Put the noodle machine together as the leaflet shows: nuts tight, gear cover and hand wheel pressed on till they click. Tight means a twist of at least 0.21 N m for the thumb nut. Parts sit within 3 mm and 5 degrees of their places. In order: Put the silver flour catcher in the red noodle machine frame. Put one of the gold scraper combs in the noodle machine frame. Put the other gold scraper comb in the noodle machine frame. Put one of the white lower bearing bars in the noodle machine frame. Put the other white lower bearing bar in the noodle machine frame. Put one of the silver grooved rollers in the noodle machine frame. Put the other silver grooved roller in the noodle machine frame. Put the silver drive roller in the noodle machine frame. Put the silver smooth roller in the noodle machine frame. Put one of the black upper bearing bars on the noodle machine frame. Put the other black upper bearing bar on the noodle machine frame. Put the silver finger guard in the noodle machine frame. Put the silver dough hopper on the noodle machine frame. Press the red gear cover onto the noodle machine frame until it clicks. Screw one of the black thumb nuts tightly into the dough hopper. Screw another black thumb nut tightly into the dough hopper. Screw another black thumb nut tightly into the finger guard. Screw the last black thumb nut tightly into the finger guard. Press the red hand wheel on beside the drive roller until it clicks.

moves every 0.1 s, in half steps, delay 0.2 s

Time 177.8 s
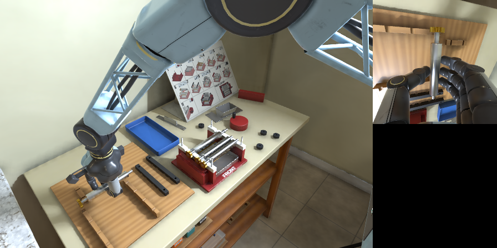C537 R439659385483597517431476569019t500478675i530521677m500520678r470521677e526510339

R584464571480500480500
R587462575480502480500
R589462575480502478500
R589464575478500478500
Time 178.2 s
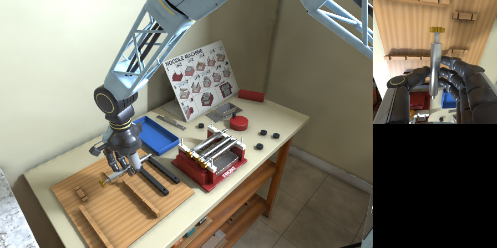C537 R456651399495600504430494571019t500478675i530520677m500520678r470521677e533501356

R587464577478500480500e526488574
R589466577480502480500e523494566
R588466573480502478500
R589466575480500478500
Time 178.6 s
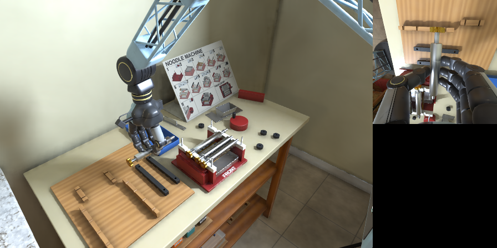C537 R475644414509599489431514571019t500478675i530521677m500520678r470521677e539498372

R589464577480500478500
R589466575480500478500
R584472571480500480500
R578482568482502480500
